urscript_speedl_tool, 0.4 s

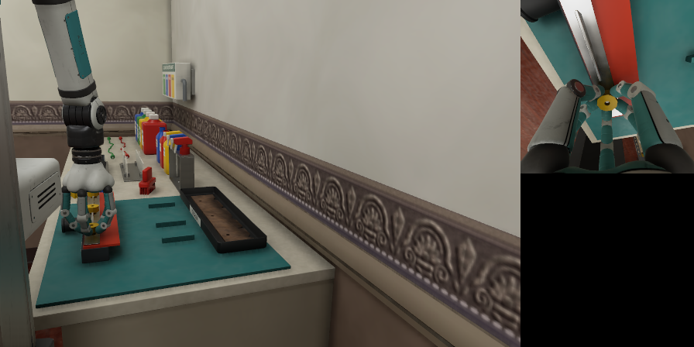R -370 339 861, 0 100 0, 66 0 -75, 24, tips 0 -21 146, 19 -5 146, 10 17 146, -12 15 146, -18 -7 146. Camera 411, 1 23 97, 100 -3 0

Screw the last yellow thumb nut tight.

speedl(in_tool([-0.001, 0.001, -0.001, -0.01, 0.01, 1.29]), a=5)
rq_move(213)
set_thumb([0.000, -0.064, 0.036])
set_index([0.080, -0.018, 0.058])
set_middle([0.039, 0.075, 0.058])
set_ring([-0.052, 0.068, 0.060])
set_little([-0.078, -0.037, 0.060])
